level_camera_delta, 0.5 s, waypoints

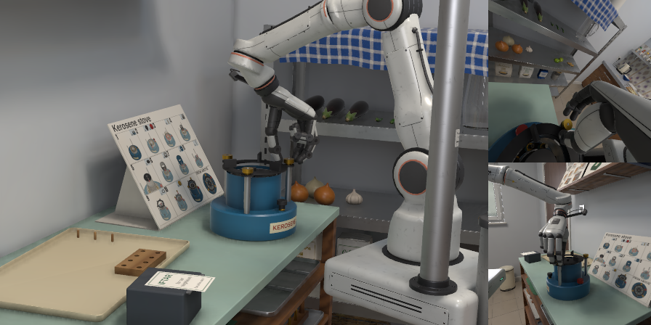R 125 417 2018, 0 100 -2, 90 1 43, 34, tips 21 38 176, 34 94 178, 9 94 178, -14 58 90, -30 56 82. Base. Camera 607, 0 21 98, 100 -2 0

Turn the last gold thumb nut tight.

R500489500500500500518t500489500i500511500m500512500r500499503l501499503 B500500500
